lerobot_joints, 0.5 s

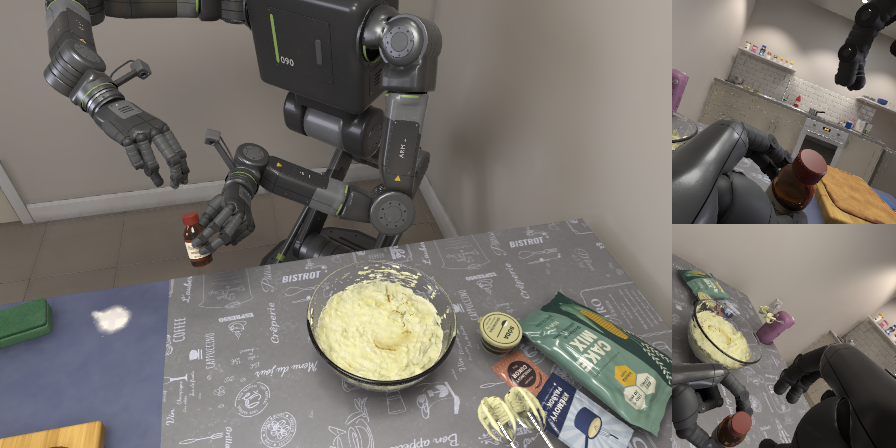R joints 107 32 -100 90 -38 36 121, 509 38 269, 14 40 -91, -3 92 40, 42, tips 15 18 124, 24 75 125, 6 75 125, -10 40 66, -22 39 59. L joints 28 13 -57 110 -63 -91 128, 520 88 159, 95 -10 -30, -23 -88 -42, 30, tips 15 -22 124, 24 -66 125, 6 -68 125, -10 -43 56, -22 -41 51. Torso joints 247. Camera 888 627 780, -60 -41 -69, -56 83 -1
{"right_j1.pos": 106.5, "right_j2.pos": 31.6, "right_j3.pos": -99.6, "right_j4.pos": 89.7, "right_j5.pos": -37.7, "right_j6.pos": 36.3, "right_j7.pos": 120.8, "right_grip.pos": 44, "right_thumb_x.pos": 15.1, "right_thumb_y.pos": 18.2, "right_thumb_z.pos": 124.3, "right_index_x.pos": 23.6, "right_index_y.pos": 75.4, "right_index_z.pos": 125.4, "right_middle_x.pos": 6.0, "right_middle_y.pos": 75.1, "right_middle_z.pos": 125.2, "right_ring_x.pos": -9.9, "right_ring_y.pos": 40.1, "right_ring_z.pos": 66.2, "right_little_x.pos": -21.6, "right_little_y.pos": 38.7, "right_little_z.pos": 59.2, "left_j1.pos": 28.3, "left_j2.pos": 12.8, "left_j3.pos": -56.9, "left_j4.pos": 109.9, "left_j5.pos": -62.5, "left_j6.pos": -90.8, "left_j7.pos": 128.1, "left_grip.pos": 31, "left_thumb_x.pos": 14.8, "left_thumb_y.pos": -22.2, "left_thumb_z.pos": 124.2, "left_index_x.pos": 24.3, "left_index_y.pos": -66.2, "left_index_z.pos": 125.2, "left_middle_x.pos": 5.7, "left_middle_y.pos": -68.2, "left_middle_z.pos": 125.2, "left_ring_x.pos": -10.0, "left_ring_y.pos": -42.6, "left_ring_z.pos": 55.7, "left_little_x.pos": -21.8, "left_little_y.pos": -41.4, "left_little_z.pos": 50.6, "t1.pos": 247.4}

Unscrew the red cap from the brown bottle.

{"right_j1.pos": 106.7, "right_j2.pos": 31.6, "right_j3.pos": -99.7, "right_j4.pos": 90.0, "right_j5.pos": -37.8, "right_j6.pos": 36.2, "right_j7.pos": 120.8, "right_grip.pos": 44, "right_thumb_x.pos": 15.2, "right_thumb_y.pos": 17.7, "right_thumb_z.pos": 124.3, "right_index_x.pos": 23.7, "right_index_y.pos": 74.9, "right_index_z.pos": 125.5, "right_middle_x.pos": 6.3, "right_middle_y.pos": 75.0, "right_middle_z.pos": 125.3, "right_ring_x.pos": -9.7, "right_ring_y.pos": 40.1, "right_ring_z.pos": 66.5, "right_little_x.pos": -21.3, "right_little_y.pos": 39.1, "right_little_z.pos": 58.8, "left_j1.pos": 28.3, "left_j2.pos": 12.8, "left_j3.pos": -56.9, "left_j4.pos": 110.0, "left_j5.pos": -62.6, "left_j6.pos": -90.8, "left_j7.pos": 128.1, "left_grip.pos": 16, "left_thumb_x.pos": 17.2, "left_thumb_y.pos": -49.8, "left_thumb_z.pos": 115.3, "left_index_x.pos": 22.3, "left_index_y.pos": -53.1, "left_index_z.pos": 121.3, "left_middle_x.pos": 5.7, "left_middle_y.pos": -53.8, "left_middle_z.pos": 119.9, "left_ring_x.pos": -10.5, "left_ring_y.pos": -42.1, "left_ring_z.pos": 56.2, "left_little_x.pos": -21.1, "left_little_y.pos": -40.6, "left_little_z.pos": 51.2, "t1.pos": 247.4}
